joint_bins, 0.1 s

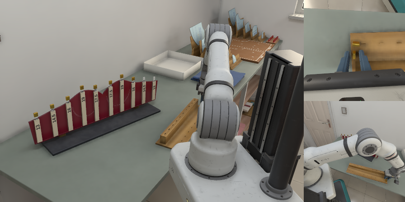R joints 113 63 70 1 47 -74, -201 -620 27, 0 -1 -100, 63 78 -1, 22. Torso joints 532. Base. Camera 461 682 768, -25 -85 -46, -97 26 4

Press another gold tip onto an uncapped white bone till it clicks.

128 128 128 128 128 128 1 128 128 128 128
